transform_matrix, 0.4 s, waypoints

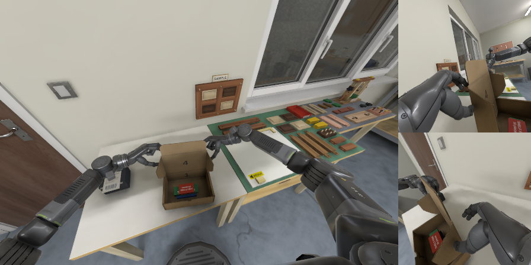R 492 -111 172, -42 61 -67, 83 56 -1, 63, tips 15 8 124, 24 85 125, 6 86 125, -10 40 66, -21 39 60. L 483 109 199, 0 -80 -60, -55 50 -67, 48, tips 15 -15 124, 24 -78 126, 6 -78 125, -10 -40 66, -22 -39 60. Base. Camera 76 -13 709, 73 -11 -67, -15 -99 0
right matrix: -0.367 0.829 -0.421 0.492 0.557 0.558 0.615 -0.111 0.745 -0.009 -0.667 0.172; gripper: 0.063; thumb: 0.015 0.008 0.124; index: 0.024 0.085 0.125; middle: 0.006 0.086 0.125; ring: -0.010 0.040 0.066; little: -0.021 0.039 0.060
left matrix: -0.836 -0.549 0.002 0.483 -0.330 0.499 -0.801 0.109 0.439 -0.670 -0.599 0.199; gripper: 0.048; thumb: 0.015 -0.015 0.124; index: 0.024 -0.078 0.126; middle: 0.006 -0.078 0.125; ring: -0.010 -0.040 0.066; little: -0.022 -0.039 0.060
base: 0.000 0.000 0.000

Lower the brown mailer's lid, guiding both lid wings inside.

right matrix: -0.368 0.830 -0.418 0.482 0.558 0.557 0.616 -0.095 0.744 -0.007 -0.668 0.172; thumb: 0.016 0.008 0.124; index: 0.024 0.086 0.125
left matrix: -0.835 -0.550 0.003 0.465 -0.331 0.498 -0.801 0.098 0.439 -0.670 -0.598 0.194; gripper: 0.025; thumb: 0.015 -0.025 0.124; index: 0.023 -0.067 0.125; middle: 0.006 -0.067 0.125; little: -0.021 -0.039 0.060
